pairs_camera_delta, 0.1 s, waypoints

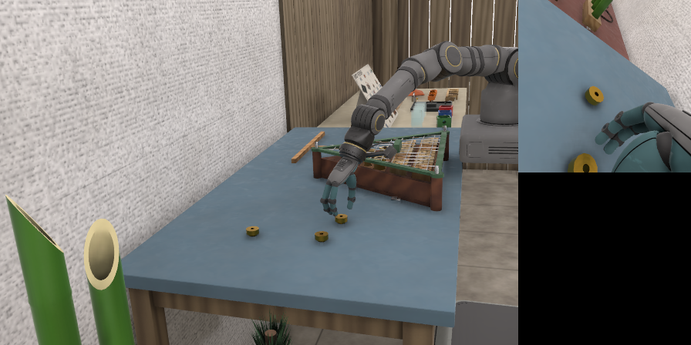R 191 82 1268, 7 96 29, -81 22 -55, 41, tips 13 13 104, 20 66 105, 5 66 105. Base. Camera 491, -8 -96 -28

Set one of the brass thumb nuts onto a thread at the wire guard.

position x=+1 y=+10 z=+4 grip=+1 thumb thumb_x=+0 thumb_y=+0 thumb_z=+0 index index_x=+0 index_y=-1 index_z=+1 middle middle_x=+0 middle_y=+0 middle_z=+0 | base forward=+0 left=+0 turn_left=+0.0
